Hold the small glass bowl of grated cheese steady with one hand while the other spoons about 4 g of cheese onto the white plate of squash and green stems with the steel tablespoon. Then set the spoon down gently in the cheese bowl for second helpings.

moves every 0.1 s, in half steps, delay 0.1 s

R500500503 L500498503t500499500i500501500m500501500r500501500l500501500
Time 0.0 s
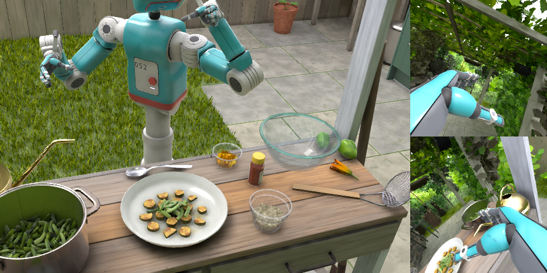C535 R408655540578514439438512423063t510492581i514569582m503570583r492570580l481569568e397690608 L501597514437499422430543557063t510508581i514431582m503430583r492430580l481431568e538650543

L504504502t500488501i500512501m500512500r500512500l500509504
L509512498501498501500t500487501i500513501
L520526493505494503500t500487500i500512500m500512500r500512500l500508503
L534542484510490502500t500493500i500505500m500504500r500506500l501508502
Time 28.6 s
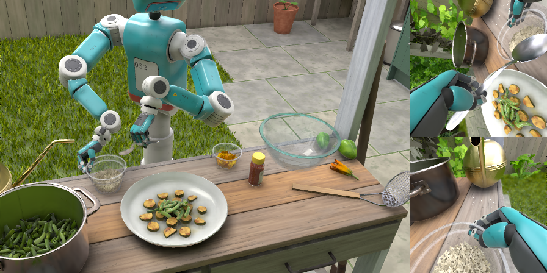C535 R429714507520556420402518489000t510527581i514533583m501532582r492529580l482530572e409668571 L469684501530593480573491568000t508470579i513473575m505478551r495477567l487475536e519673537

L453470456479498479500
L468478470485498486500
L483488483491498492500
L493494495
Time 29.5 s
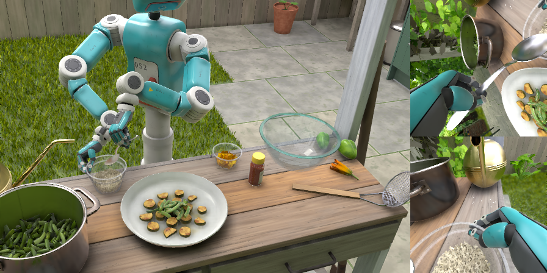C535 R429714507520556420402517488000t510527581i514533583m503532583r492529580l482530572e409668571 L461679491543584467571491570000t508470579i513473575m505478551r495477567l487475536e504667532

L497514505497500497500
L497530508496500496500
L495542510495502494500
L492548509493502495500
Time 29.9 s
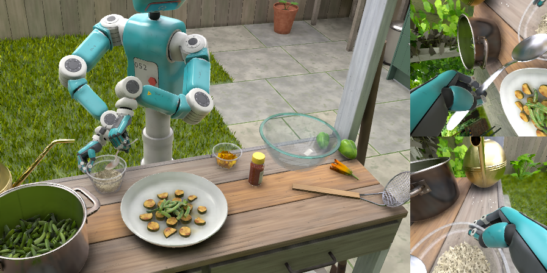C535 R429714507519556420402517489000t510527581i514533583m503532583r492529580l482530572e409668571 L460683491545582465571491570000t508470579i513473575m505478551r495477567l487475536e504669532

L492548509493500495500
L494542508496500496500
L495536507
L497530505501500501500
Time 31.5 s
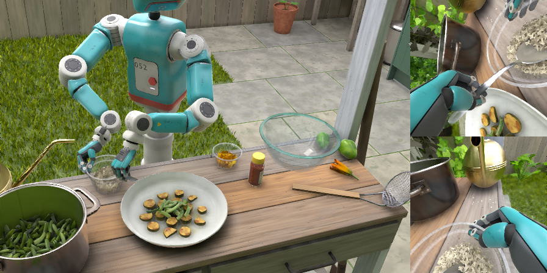C535 R429714507519556420402517489000t510527581i514533583m503532583r492529580l482530572e409668571 L458708493520597488574493567000t508469578i513474574m503478551r493474568l487475536e508680538

L512504492529500530500
Rt506533473m501492494r500498499 L516496488529500530500
L521490484527500530500
L524484482527500530500
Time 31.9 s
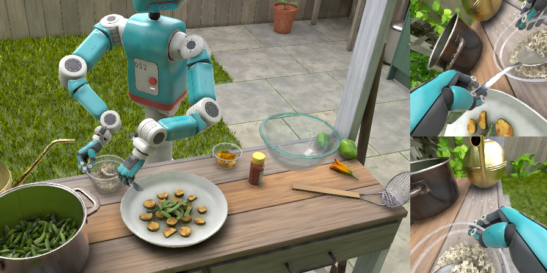C535 R429714507519556420402517489000t510527581i514533583m502532582r492530580l482530572e409668571 L461708490498600509575496566000t508469578i513474574m503478551r493474567l487475536e511679538

L524480482525500526500
L518480487519500518500
L510486494512500513500
L504492499
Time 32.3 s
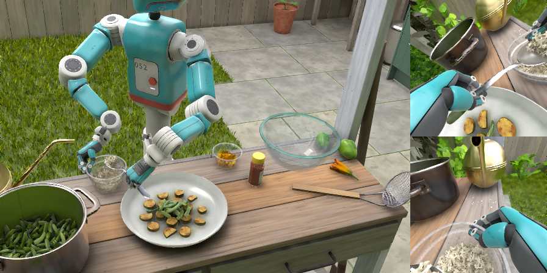C535 R429714507519556420402517488000t510527581i514533583m501532582r491530581l482530572e409668571 L465705486482595525575498566000t508469578i513474574m503478551r493474567l487475536e510676536

hold
hold
hold
hold
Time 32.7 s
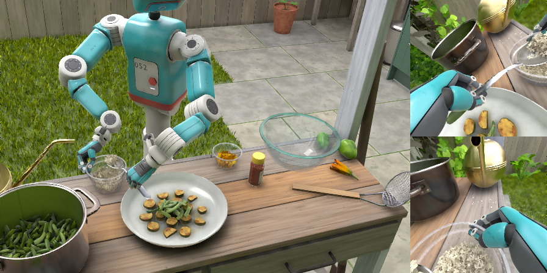C535 R429714507519556420402517489000t510527581i514533583m501532582r491530581l482530572e409668571 L465705486480594526575498566000t508469578i513474574m503478551r493474567l487475536e509675536

hold
L500498508
hold
hold
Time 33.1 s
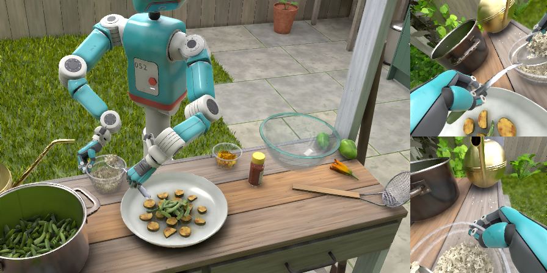C535 R429714507519556420402517489000t510527581i514533583m501532582r491530581l482530572e409668571 L465705486480595526575498566000t508469578i513474574m503478551r493474567l487475536e510676536

L500496506
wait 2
L504498504503498500500
L511500503503496500500
L523500501504492502500
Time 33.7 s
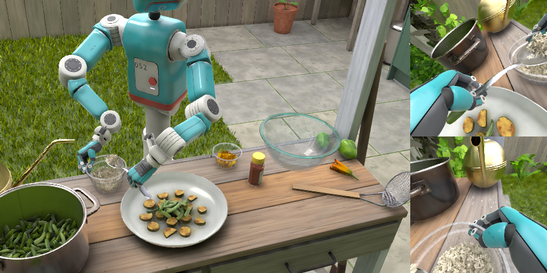C535 R429714507519556420402517489000t510527581i514533583m501532582r491530580l482530572e409668571 L466705486480594527575497567000t508469578i513474574m503478551r493474567l487475536e510676536

L534502499507488502500
L550502496508482500500
L563502495507476502500
L577500493505472503500
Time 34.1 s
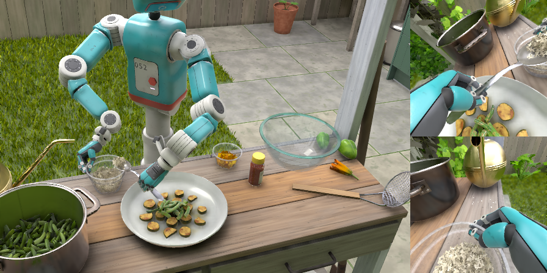C535 R429714507519556420402517489000t510527581i514533583m501532582r491530581l482530572e409668571 L474706485476593529567494574000t508469578i513474574m503478551r493474567l487475536e514676537

L585500494504470504500
L588500494503466503500
L590500495500466500500
L590502495499466499500e543488518
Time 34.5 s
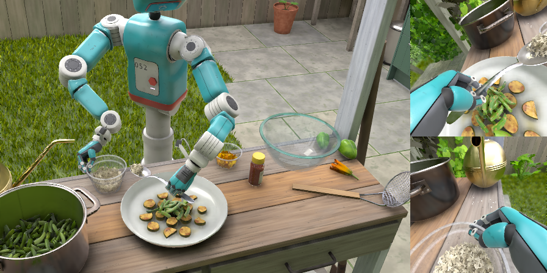C535 R429714507519556420402517488000t510527581i514533583m501532582r491530581l482530572e409668571 L493706482467591524548494587000t508469578i513474574m503478551r493474567l487475536e524676540

L588502494500464497500
L587502495499464496500
L581504498498466494500
L569500500495470491500
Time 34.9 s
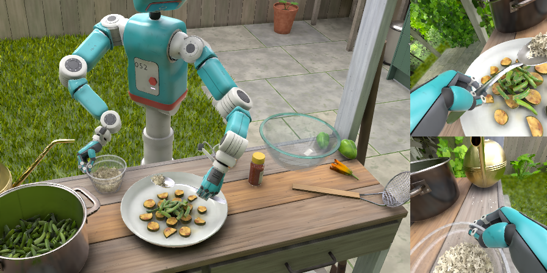C535 R429714507519556420402517489000t510527581i514533583m501532582r491530581l482530572e409667571 L512707480464592515524494597000t508469578i513474574m503478551r493474567l487475536e533674545

L555494502492474485500
L534484505487482479500
L515476508483490475500
Rt506532474i497472478m502491494r501497499 L501470510480496472500
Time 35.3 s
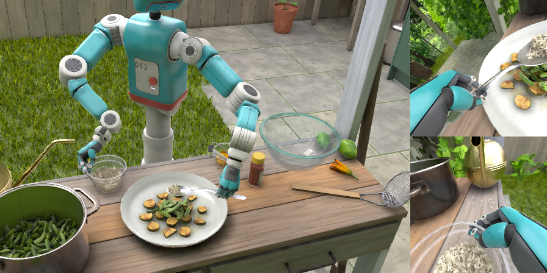C535 R429714507519556420402517489000t510527581i514533583m501532582r491530581l482530572e409667571 L522706479474597503507499600000t508469578i513474574m503478551r493474567l487475536e539671549

L492466509479500470500
L490464509478502469500
Rm501493496 L491464511478500469500
L489466512478500469500
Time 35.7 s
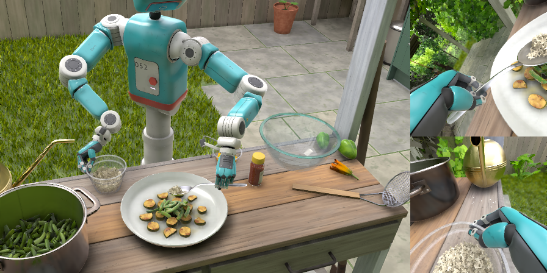C535 R429714507519556420402517489000t510527581i514533583m503532582r491529581l482530572e409667571 L522699480496599487508513599000t508469578i513474574m503478551r493474567l487475536e544666552

L486468515478500469500m501501503r501504500
Rm502491494r501496498 L482472516478500469500m502501505r502506499
L481474517478500469500m502501506r502508498
L481474517479500468500r504509494
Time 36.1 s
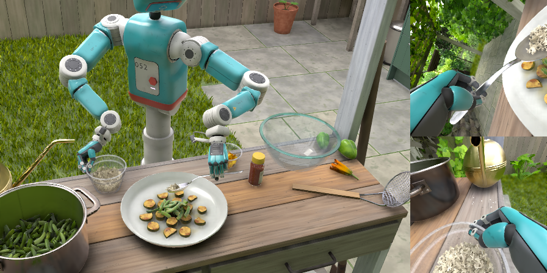C535 R429714507519556420402517489000t510527581i514533583m502532582r491529581l482530572e409667571 L519693482519594471513526596000t508469578i513474574m503478551r493475570l487475536e546664554

Rm501492495r501497499 L481474517479498468500m502501507r505509490
Rm501493496 L479474519476500467500m502500507r504508489
L479476519476500467500
L478480520478500469500
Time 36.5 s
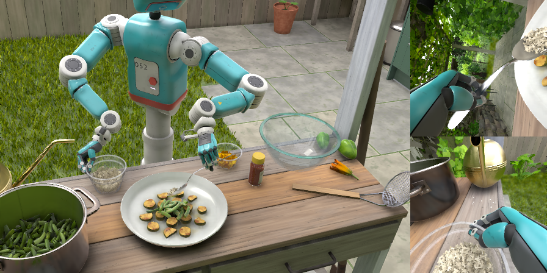C535 R429714507519556420402517489000t510527581i514533583m501532582r491529581l482530572e409667571 L515687484540581457521538590000t508470579i513474574m504478551r494477569l487475536e545666553

Rm502491494 L476484521478500469500m499500503r499499498
L473486521478500469500m499500505r499498497
L472488522479500468500m498500507r499498497
Rm501493496r502497498 L472490522479500468500r499501495
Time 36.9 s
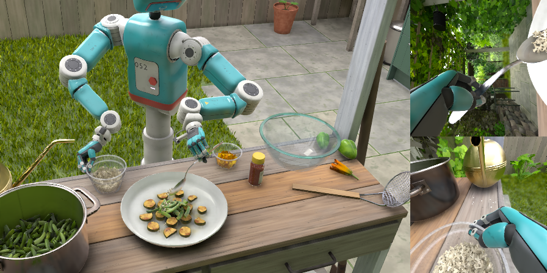C535 R429714507519556420402517489000t510527581i514533583m503532582r491529581l482530572e409667571 L511684488557562445530546583000t508469578i513474574m503477551r493473569l487475536e542671552

L472490522478500469500m501501507r499505493
L473492521476500467500m502501506r499508491
Rm502491494r501495497 L473494521476500467500
L472498522478500469500
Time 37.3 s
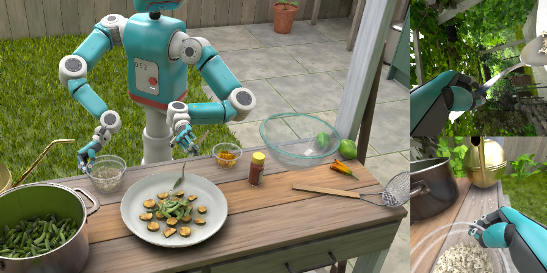C535 R429714507519556420402517489000t510527581i514533583m501532582r492529581l482530572e409667571 L505682491569537437542550576000t508469578i513475574m503477551r493473568l487475536e537677551

L472502522479500468500
Rm501493496r502497499 L472504522478500466500
L473506521478500469500
L475506520479500470500e480514496
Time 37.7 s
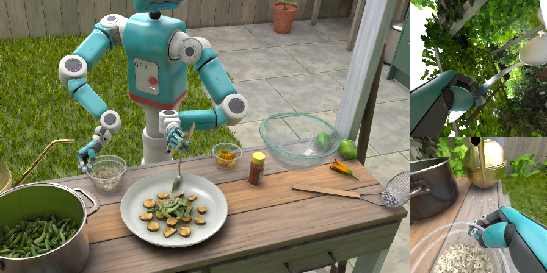C535 R429714507519556420402517488000t510527581i514533583m502532582r491529581l482530572e409668571 L499682495574509434554550568000t508469578i513475574m503478551r493474568l487475536e533682552

Rm502491495r502495497 L478504517482500473500
L484502515487500482500
L490500509492500491500
Rm501493496 L495500507496500496500
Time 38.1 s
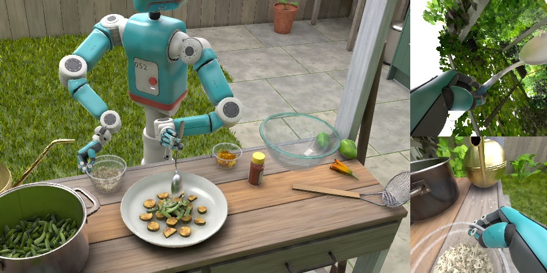C535 R429714507519556420402517489000t510527581i514533583m503532582r492529581l482530572e409668571 L495683498574490434562548562000t508469578i513475574m503478551r493474568l487475536e530685551

Rt503527483i497476483m500496498r500497498
Rt503525484i497477484 L500498503
Rt504529481i497475482m502493496
Rt505531476i497473479m501492495
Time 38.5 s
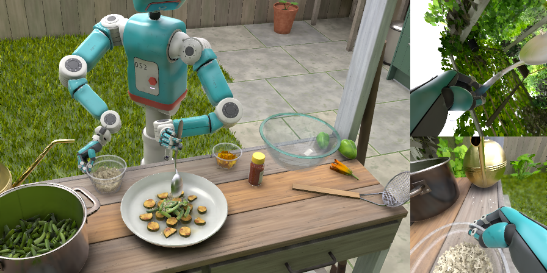C535 R429714507519556420402517489000t510527581i514533583m502532583r491529580l482530572e409668571 L495683498574488434563548561000t508469578i513475574m503478551r493474568l487475536e529685552

Rt506533474m502491494
L499498501
Rm500494496
hold
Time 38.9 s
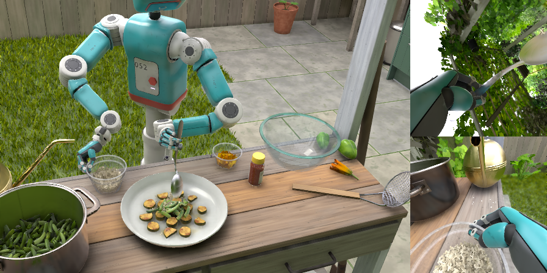C535 R429714507519556420402517488000t510527581i514533583m502532582r491529580l482530572e409668571 L495683498574488434563548561000t508469578i513475574m503478551r493474568l487475536e529685551

Rm501492495 L500498503
hold
hold
Rm500493496
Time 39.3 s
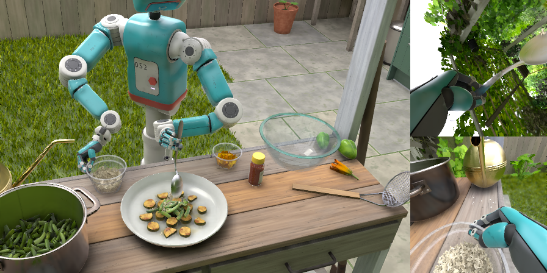C535 R429714507519556420402517489000t510527581i514533583m504532582r491529580l482530572e409668571 L495683498574488434563548561000t508469578i513475574m503478551r493474568l487475536e529685551

Rt504530479i497474481m499496498
Rt502524486i497478485m499498499r501498499
hold
Rt503527482i497476483m500495497
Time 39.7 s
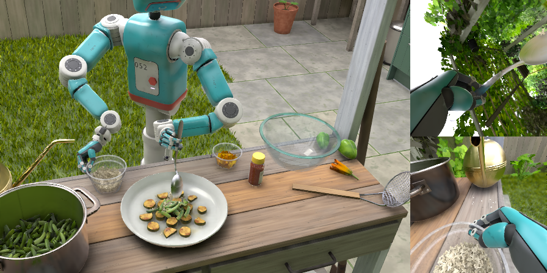C535 R429714507519556420402517489000t510527581i514533583m503533583r491530580l482530572e409668571 L495683498574488434563548561000t508469578i513475574m503478551r493474568l487475536e529685551

Rt504530479i497474481m500493496r501497498
Rt505532475i497473479m501492495r501496498
Rm502491495
Rt506533474i497472478m502491494
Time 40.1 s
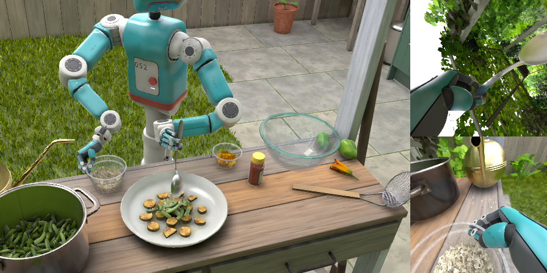C535 R429714507519556420402517488000t510527581i514533583m501532582r491530580l482530572e409668571 L495683498574488434563548561000t508469578i513475574m503478551r493474568l487475536e529685551

hold
hold
Rm501493496
hold
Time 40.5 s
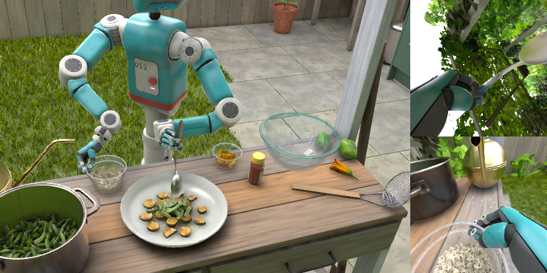C535 R429714507519556420402517489000t510527581i514533583m503532582r491529580l482530572e409668571 L495683498574488434563548561000t508469578i513475574m503478551r493474568l487475536e529685551

hold
Rm502491494
hold
hold
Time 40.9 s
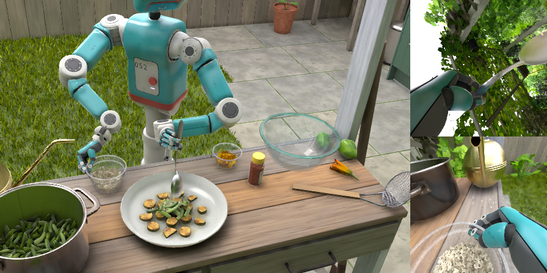C535 R429714507519556420402517489000t510527581i514533583m502532582r491529580l482530572e409668571 L495683498574488434563548561000t508469578i513475574m503478551r493474568l487475536e529685551

Rm501493496
hold
hold
Rm502491494
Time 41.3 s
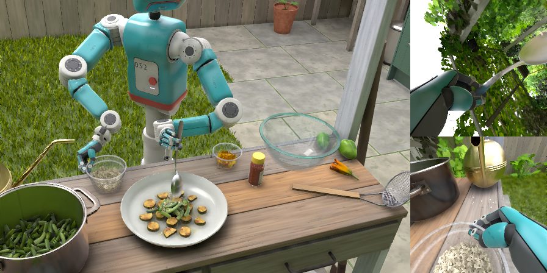C535 R429714507519556420402517489000t510527581i514533583m501532582r491529580l482530572e409668571 L495683498574488434563548561000t508469578i513475574m503478551r493474568l487475536e529685551

hold
hold
Rm501493496
hold
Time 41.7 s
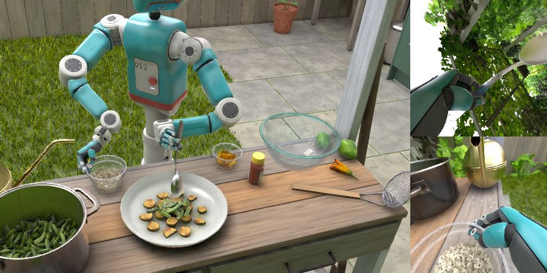C535 R429714507519556420402517489000t510527581i514533583m503532582r491529580l482530572e409668571 L495683498574488434563548561000t508469578i513475574m503478551r493474568l487475536e529685551

hold
Rm502492495
hold
hold
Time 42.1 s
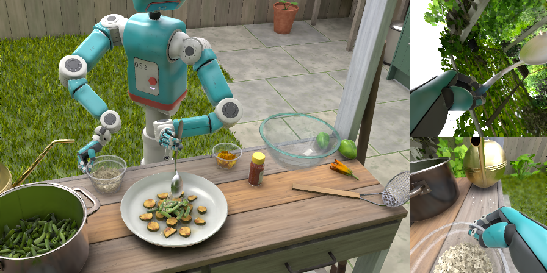C535 R429714507519556420402517489000t510527581i514533583m502532582r491529580l482530572e409668571 L495683498574488434563548561000t508469578i513475574m503478551r493474568l487475536e529685551

hold
hold
hold
hold
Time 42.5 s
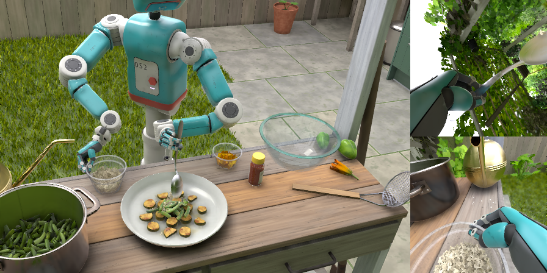C535 R429714507519556420402517489000t510527581i514533583m502532582r491529580l482530572e409668571 L495683498574488434563548561000t508469578i513475574m503478551r493474568l487475536e529685551

hold
hold
hold
hold
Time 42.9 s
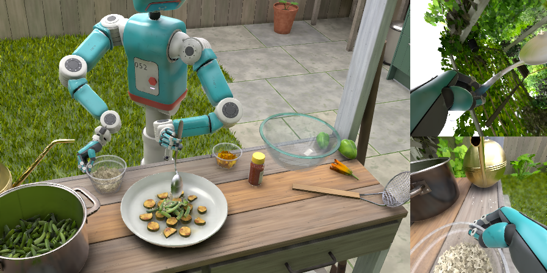C535 R429714507519556420402517489000t510527581i514533583m502532582r491529580l482530572e409668571 L495683498574488434563548561000t508469578i513475574m503478551r493474568l487475536e529685551

hold
hold
hold
hold
